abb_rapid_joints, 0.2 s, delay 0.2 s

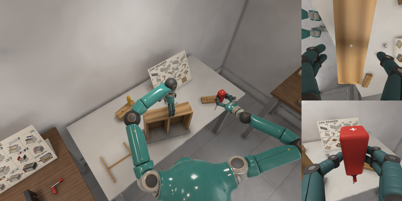R joints 91 112 -80 130 -162 22 -3, 550 -329 333, 92 26 -29, 28 -96 2, 35, tips 0 -22 143, 12 29 147, -12 29 147. L joints 124 42 -77 74 -70 100 69, 518 45 335, 0 1 -100, 99 13 0, 109, tips 0 64 146, 12 -62 146, -12 -62 147. Torso joints 448. Base. Camera -203 241 1403, 60 -6 -80, -13 -99 -2
T_ROB_R: MoveAbsJ [90.9,112.0,-79.7,130.0,-161.6,21.5,-2.9], vmax, fine, tool0;
T_ROB_R: g_MoveTo 34.6;
T_ROB_R: Set_thumb [0.0,-22.5,142.6];
T_ROB_R: Set_index [11.5,29.2,147.4];
T_ROB_R: Set_middle [-11.5,29.2,147.3];
T_ROB_L: MoveAbsJ [124.3,42.0,-76.9,74.0,-70.0,100.2,68.5], vmax, fine, tool0;
T_ROB_L: g_MoveTo 109.0;
T_ROB_L: Set_thumb [0.0,63.6,145.7];
T_ROB_L: Set_index [11.5,-62.5,146.5];
T_ROB_L: Set_middle [-11.5,-62.4,146.7];
Set_torso [448.0];
Set_base [0.0,0.0,0.0];

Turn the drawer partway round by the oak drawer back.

T_ROB_R: MoveAbsJ [91.1,112.1,-79.4,130.2,-160.5,21.9,-3.8], vmax, fine, tool0;
T_ROB_R: g_MoveTo 19.7;
T_ROB_R: Set_thumb [0.0,16.4,118.8];
T_ROB_R: Set_index [11.5,-9.8,130.5];
T_ROB_R: Set_middle [-11.5,-9.7,130.4];
T_ROB_L: MoveAbsJ [124.2,42.1,-76.9,74.2,-70.0,100.2,68.5], vmax, fine, tool0;
T_ROB_L: g_MoveTo 109.3;
T_ROB_L: Set_thumb [0.0,63.9,145.7];
T_ROB_L: Set_middle [-11.5,-62.8,146.6];
Set_base [-0.1,0.0,0.0];
